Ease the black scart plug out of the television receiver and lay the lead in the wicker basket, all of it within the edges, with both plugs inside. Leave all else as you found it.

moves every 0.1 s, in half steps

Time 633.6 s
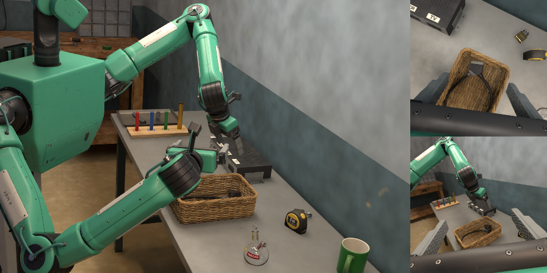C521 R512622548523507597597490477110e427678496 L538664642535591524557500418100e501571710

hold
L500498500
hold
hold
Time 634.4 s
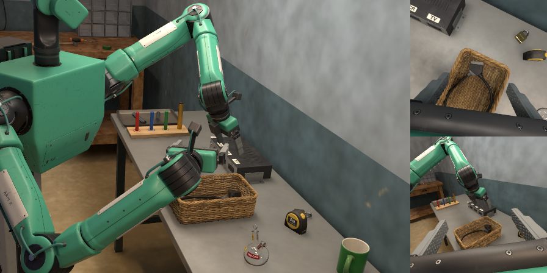C521 R512622548523507597597490477110e427678496 L538664642534591524557500418100e501571710

hold
hold
hold
hold
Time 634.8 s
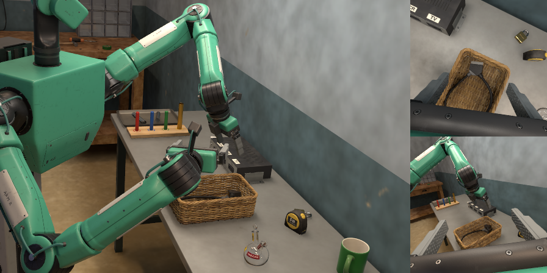C521 R512622548523507597597490477110e427678496 L538664642534591524557500418100e501571710

done
